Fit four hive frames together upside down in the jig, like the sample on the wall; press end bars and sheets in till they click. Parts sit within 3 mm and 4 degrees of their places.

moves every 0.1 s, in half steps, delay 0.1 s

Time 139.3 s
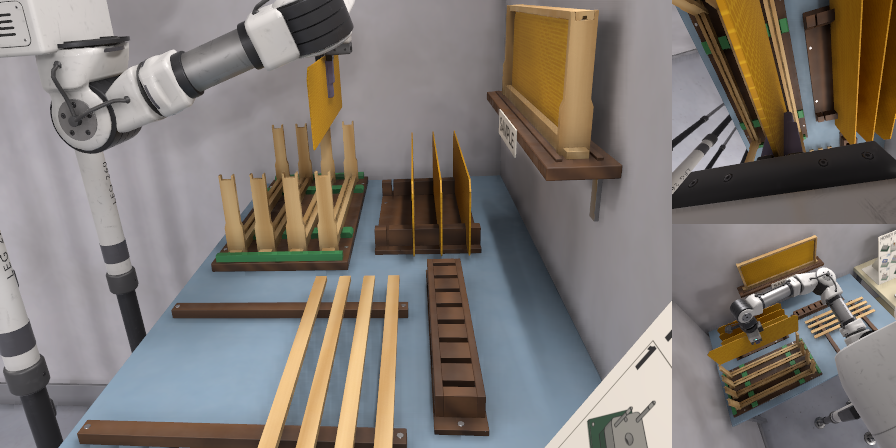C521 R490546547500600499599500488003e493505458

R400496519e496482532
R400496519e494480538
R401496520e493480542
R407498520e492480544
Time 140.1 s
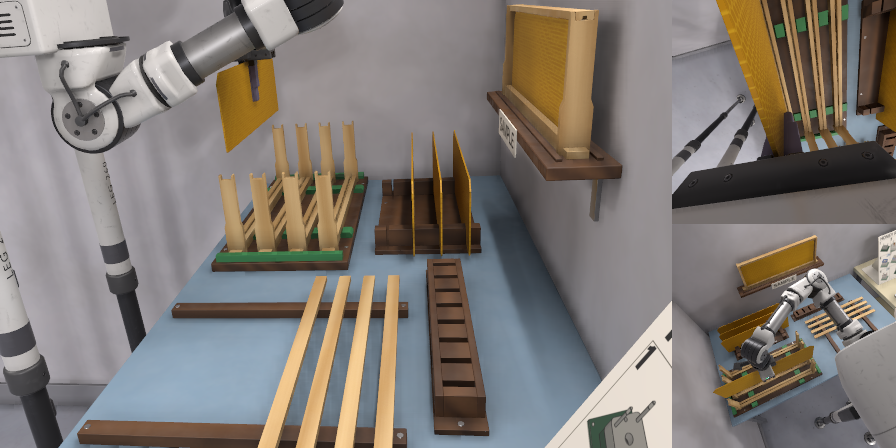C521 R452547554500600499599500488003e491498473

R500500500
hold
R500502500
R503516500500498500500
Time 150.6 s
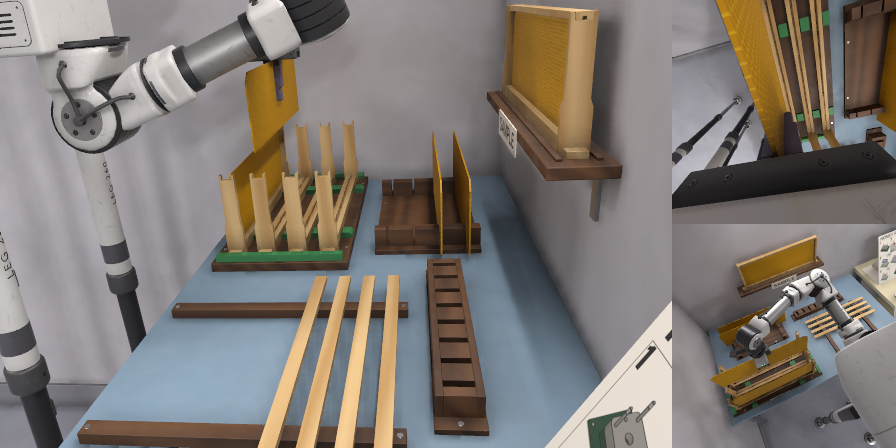C521 R466547552500600499599500487003e492501467

hold
R503516500
R504532498
R503538500
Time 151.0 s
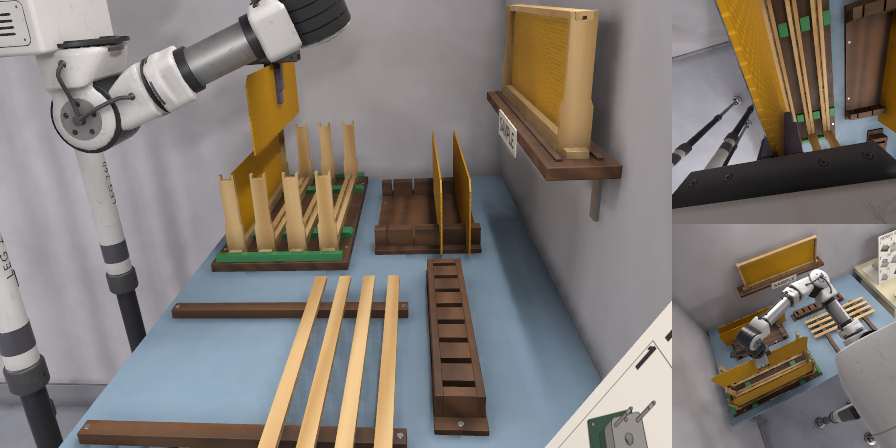C521 R466550552499600499599500487003e493502467

R502536501
R500532500
R500530500
R500540500e503512500
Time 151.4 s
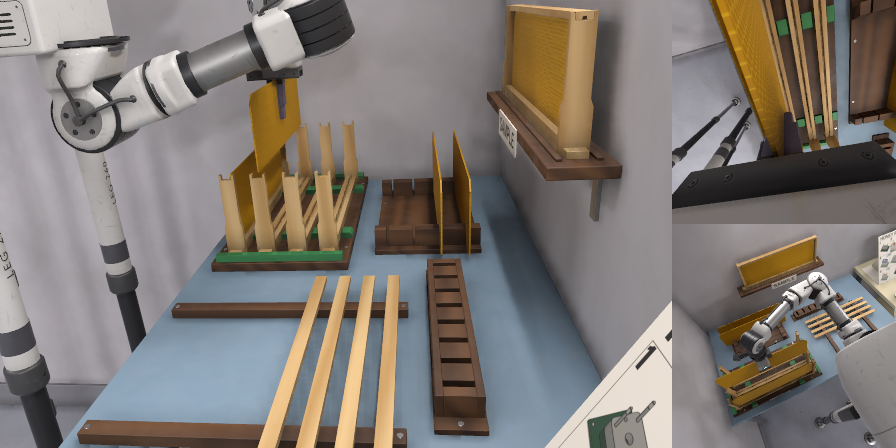C521 R466557552500600499599500487003e494506467

R500554500e504518501
R500570500e508530503
R500582500e509538504
R501586498e508540506
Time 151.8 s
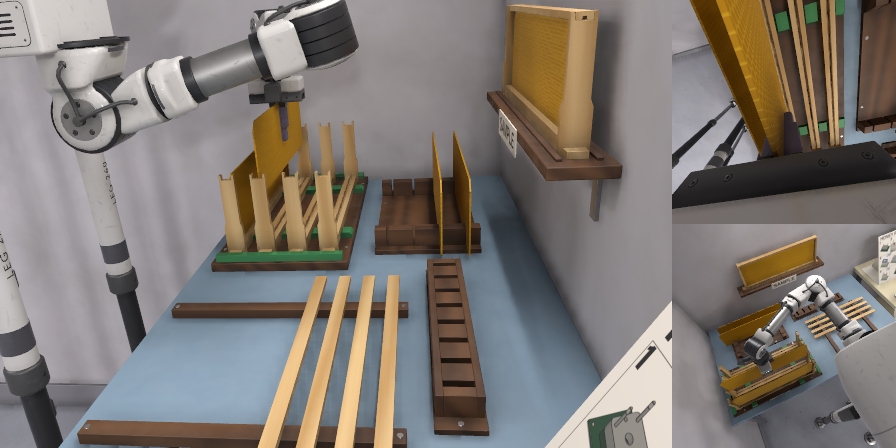C521 R466571552499600499599500487003e496511467

R501580498e508540503
R500566500e506532502
R498552499e502524507
R498536499
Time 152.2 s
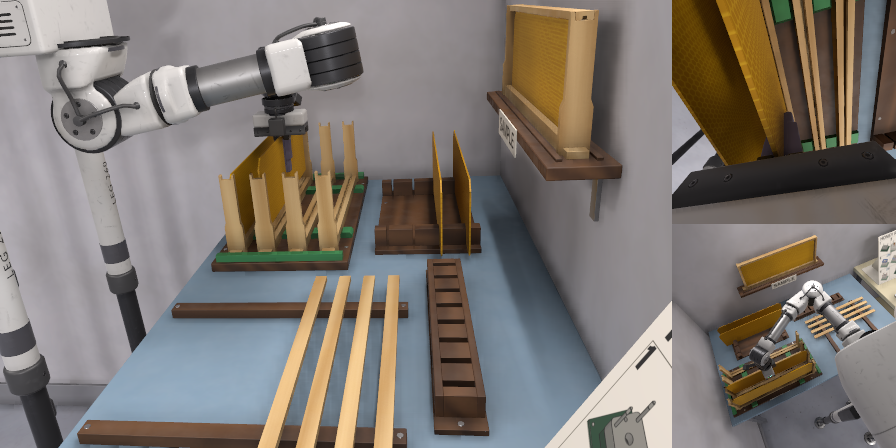C521 R466587552499600499599501487003e497520468

R500524500
R500520500
R500520500
R500522500
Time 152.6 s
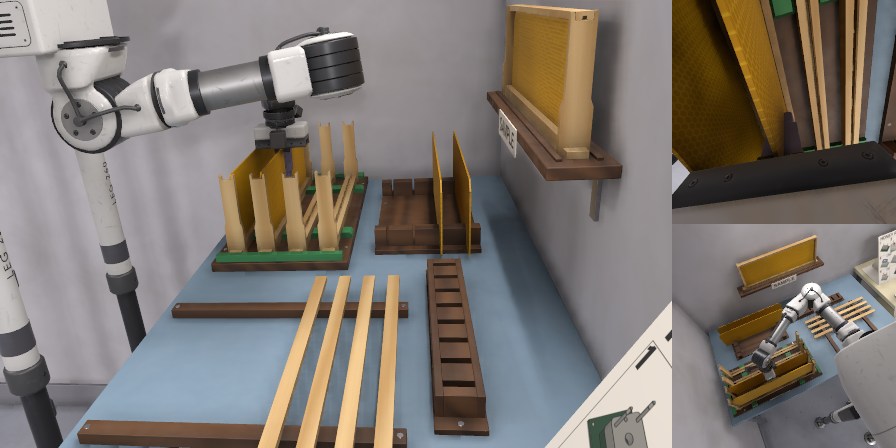C521 R466593552499600499599500487003e498523468

R500530500
R501532498
hold
hold
R500518500
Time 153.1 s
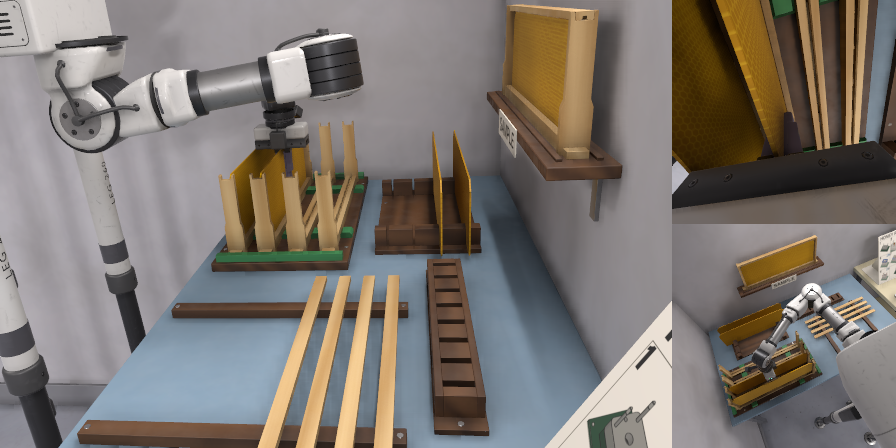C521 R466593552499600499599500487003e498524468

R500506500500500500518
R500504500
hold
hold
hold
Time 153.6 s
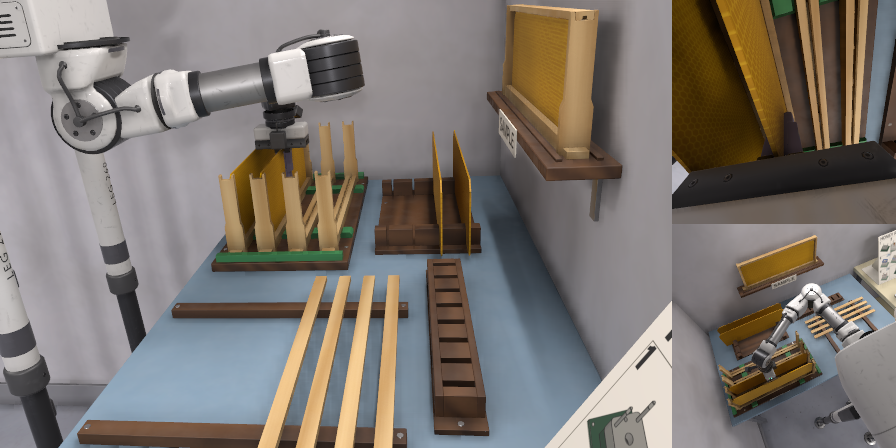C521 R466593552499600499599500487003e498524468

hold
hold
hold
hold
hold
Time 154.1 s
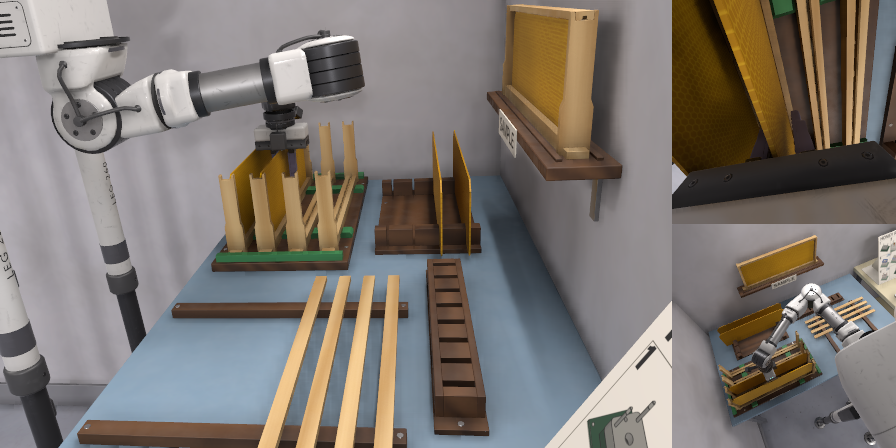C521 R466593552499600499599501487021e498524468

R500496500e499488502
R500472500
R500446500
R502428501
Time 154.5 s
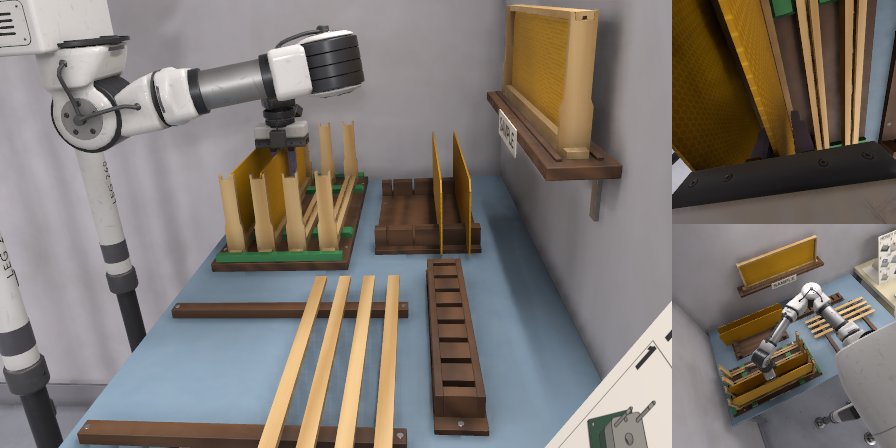C521 R466591552499600499599501487021e498522468

R504418501
R515418497e491458488
R535426494e491462483
R567456488e495484474
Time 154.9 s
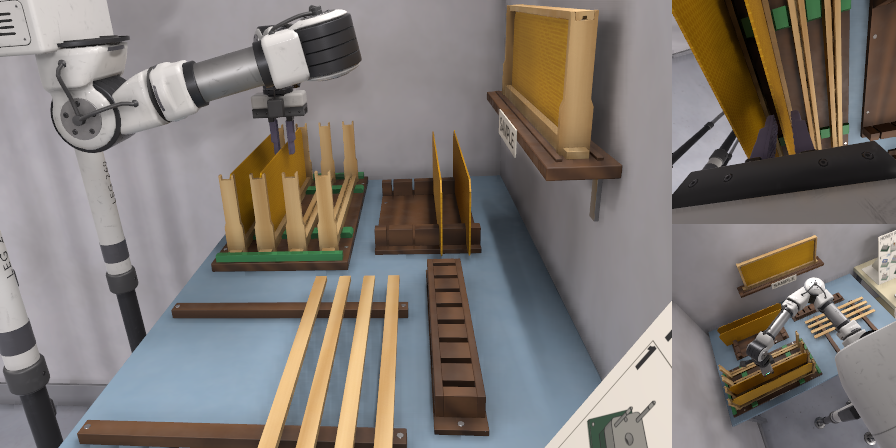C521 R468574552499600499599500487021e496514466

R596486483e499506464
R609502480e501514466
R610506478e500512470
R610506478
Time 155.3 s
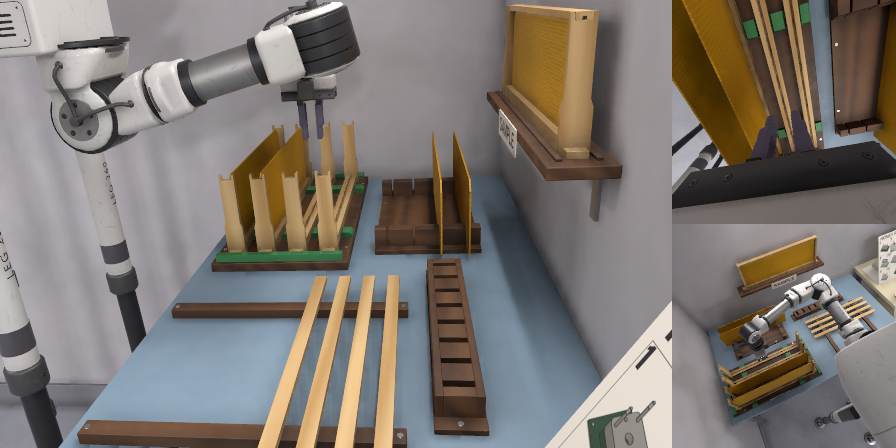C521 R486568549499600499599501487021e496513459

R609506480
R610506481
R611504479e502508501
R609504480e501502506
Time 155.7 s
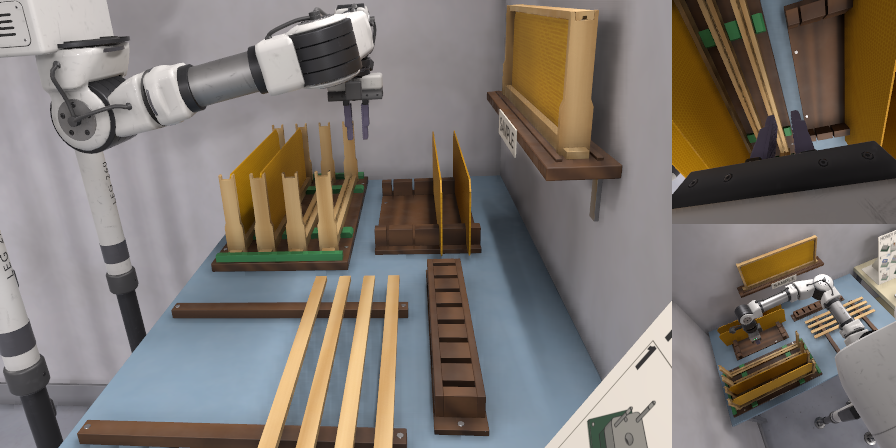C521 R510569545498600500599502487021e496517456

R609502480e503506515
R607504481e505510524
R602508482e504508528
R578516487
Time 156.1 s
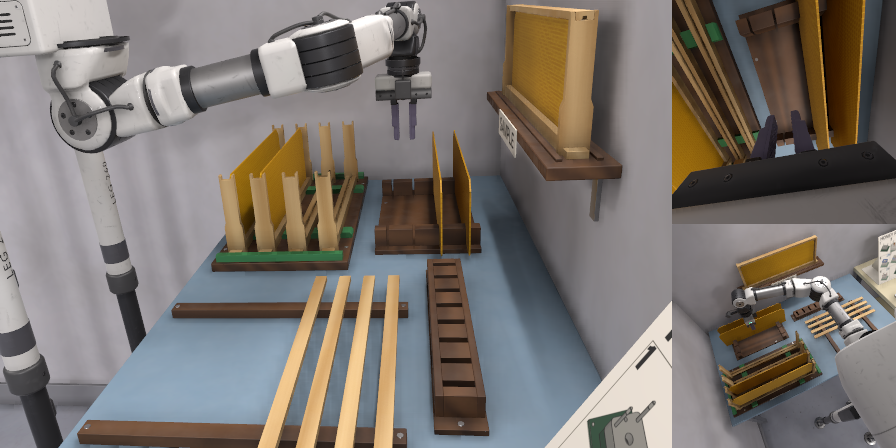C521 R534570540498600500599502487021e497519459

R553522490
R527516498
hold
R500500500
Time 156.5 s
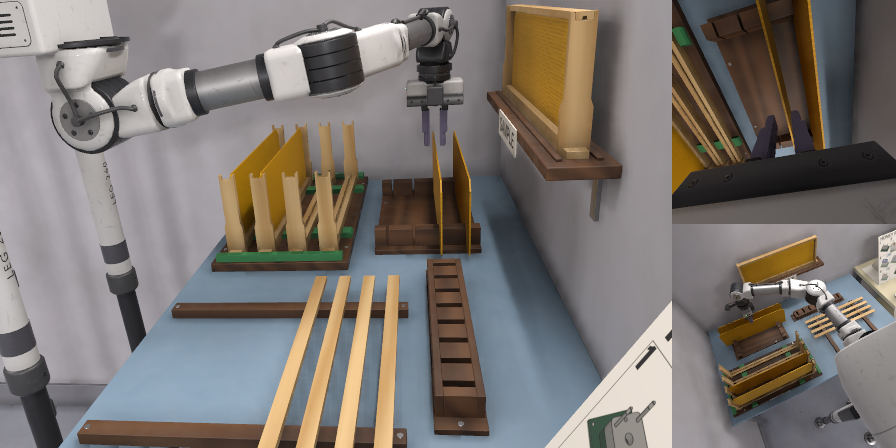C521 R547574538498600500599502487021e498522463

hold
R500504500
R502522501
R503548500
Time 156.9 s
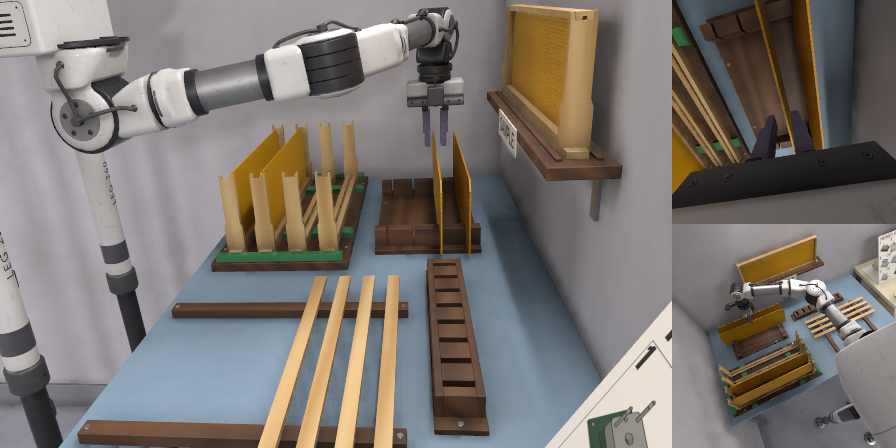C521 R547574538499600500599501487021e498522463

R502574497e504534495
R501588498e504540498
R500578500e501534498
R498560499
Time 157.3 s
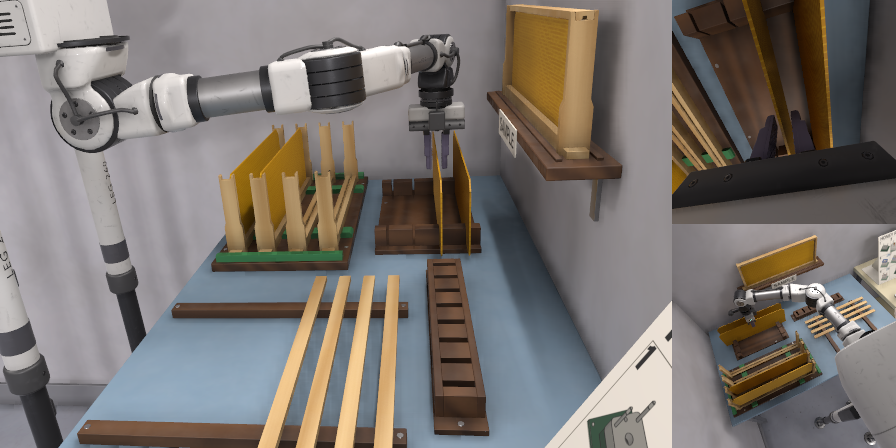C521 R547588538499600500599501487021e498529462

R500534500
R500518500
R500508500
R501504498
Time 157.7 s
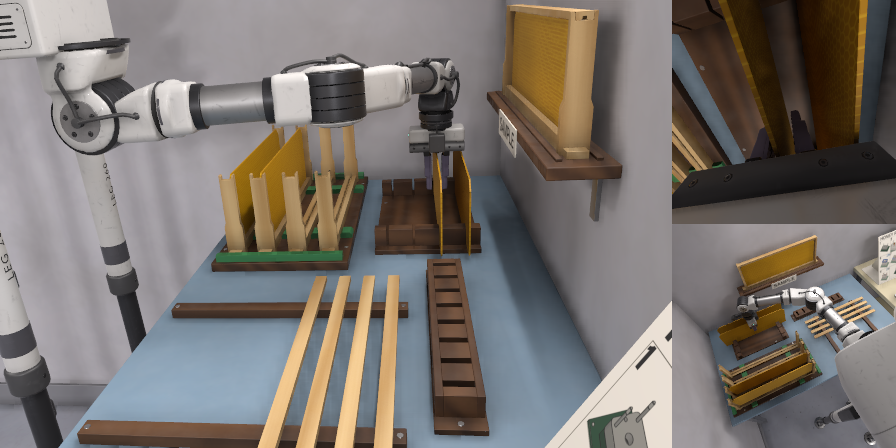C521 R547597538499600500599501487021e498533462

hold
R500500500498498499479
hold
R499500502500500500500
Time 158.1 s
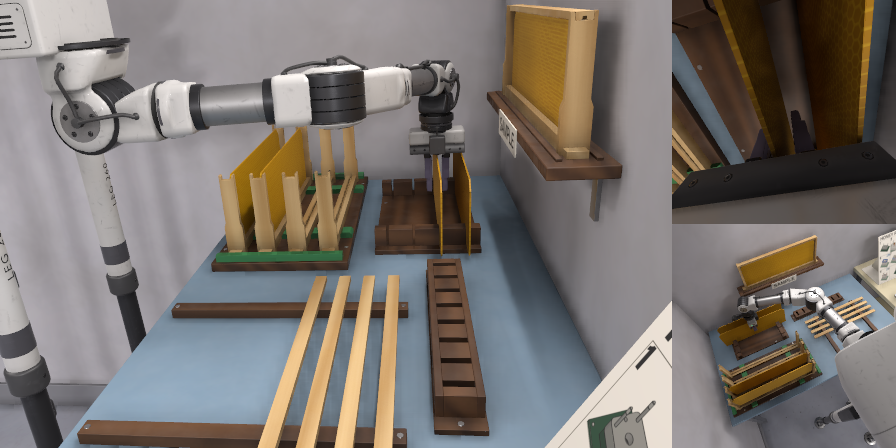C521 R547598538499600500599501488021e498533462

R500500500
hold
hold
R500484500
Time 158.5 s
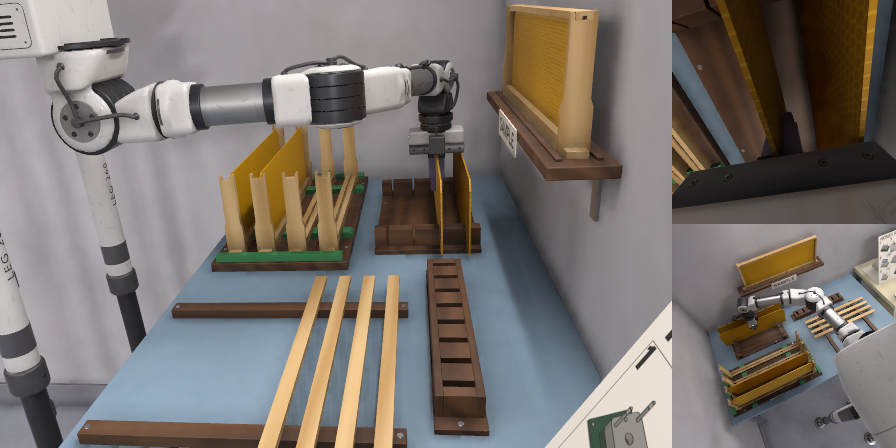C521 R547598538499600500599501488003e498533462

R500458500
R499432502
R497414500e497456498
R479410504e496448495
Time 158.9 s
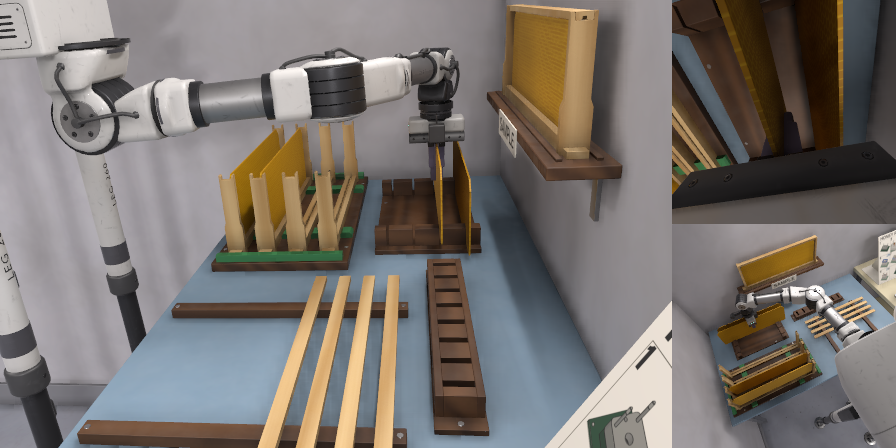C521 R547590538499600500599501488003e498530462

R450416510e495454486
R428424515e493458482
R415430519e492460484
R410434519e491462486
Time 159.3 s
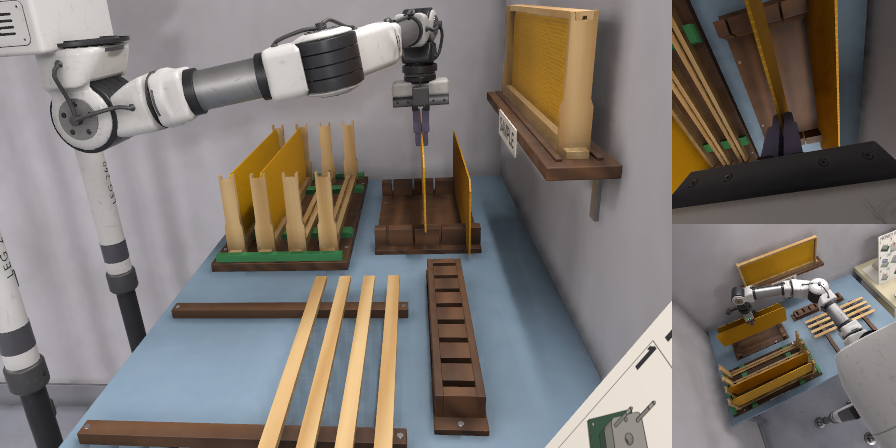C521 R538571540500600500599500488003e497519459

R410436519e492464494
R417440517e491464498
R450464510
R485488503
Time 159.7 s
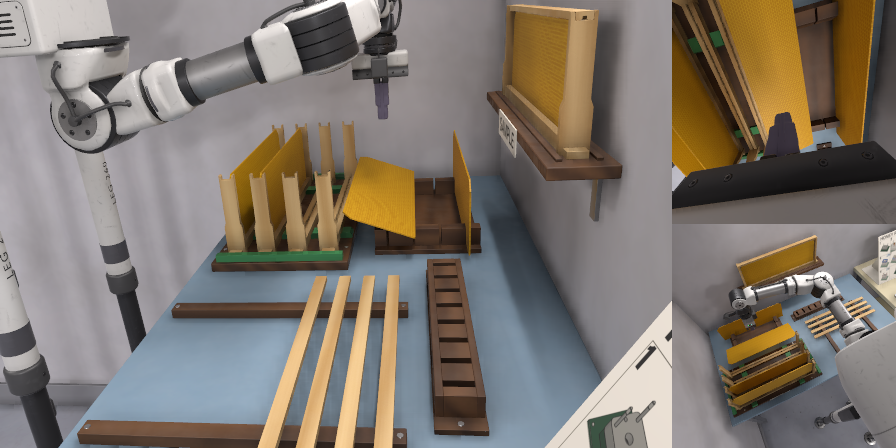C521 R519557543500600499599500488000e495511457

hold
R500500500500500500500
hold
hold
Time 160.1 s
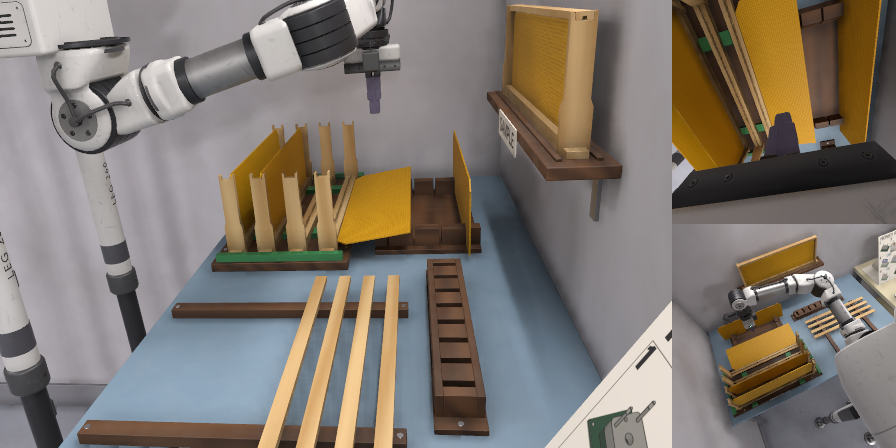C521 R517556544500600499599500488000e495510457

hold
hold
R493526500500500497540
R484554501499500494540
